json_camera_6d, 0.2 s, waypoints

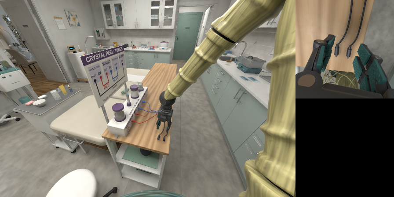R 105 188 660, 0 82 58, 91 24 -33, 50. Base. Camera 622, 0 -82 -57
{"arm": {"position": [0.105, 0.188, 0.660], "rotation": [0.408, -0.526, 0.746, 0.913, 0.237, -0.332], "gripper": 0.050}, "base": [0.000, 0.000, 0.000]}

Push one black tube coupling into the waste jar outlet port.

{"arm": {"position": [0.119, 0.225, 0.660], "rotation": [0.311, -0.543, 0.780, 0.951, 0.172, -0.258], "gripper": 0.050}, "base": [0.000, 0.000, -0.001]}
